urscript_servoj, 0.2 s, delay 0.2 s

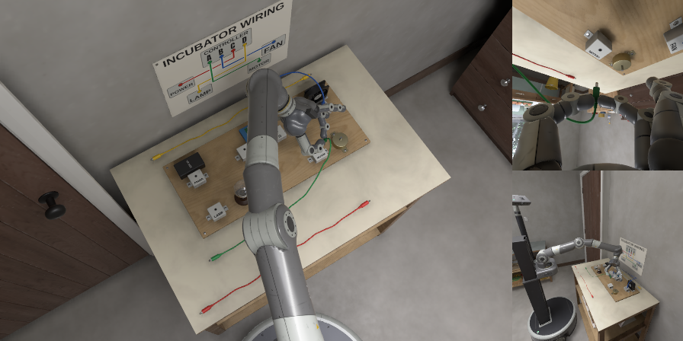R joints 16 68 -33 42 -46 111 -14, 577 -458 142, -55 -40 -73, 57 -82 1, 4, tips 0 -17 158, 30 92 177, 0 10 161, -30 105 172. Torso joints 702. Base. Camera 225 46 1453, 28 -20 -94, -60 -80 0
servoj([0.2834, 1.1823, -0.5733, 0.7266, -0.7990, 1.9346, -0.2386])
rq_move(248)
set_thumb([0.000, -0.017, 0.158])
set_index([0.030, 0.092, 0.177])
set_middle([0.000, 0.010, 0.161])
set_ring([-0.030, 0.105, 0.172])
set_torso([0.702])
set_base([0.000, 0.000, 0.0000])

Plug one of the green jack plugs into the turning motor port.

servoj([0.1540, 1.1392, -0.5825, 0.9589, -0.8498, 1.6386, -0.1416])
rq_move(255)
set_thumb([0.000, -0.007, 0.152])
set_index([0.030, 0.093, 0.177])
set_middle([0.000, -0.007, 0.150])
set_ring([-0.030, 0.099, 0.174])
set_base([0.000, 0.000, 0.0003])
